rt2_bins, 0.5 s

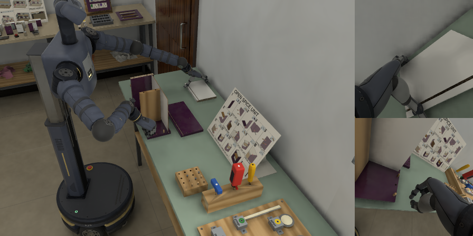R 432 -162 925, 1 -2 -100, 100 2 1, 0, tips 11 41 123, 21 54 124, 6 47 63, -10 43 55, -22 42 50. L 704 424 861, 0 0 -100, -93 -36 0, 96, tips 15 37 105, 22 -130 107, 4 -130 108, -12 -131 104, -31 -124 85. Base. Camera 592 -1456 2086, -1 78 -63, 100 1 1

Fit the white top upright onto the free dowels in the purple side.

0 128 128 128 128 128 128 255 134 161 107 133 97 106 128 127 128 128 128 128 128 128 128 128 128 128 128 128 128 0 128 124 131 128 133 132 128 131 131 128 135 134 130 133 133 128 128 128
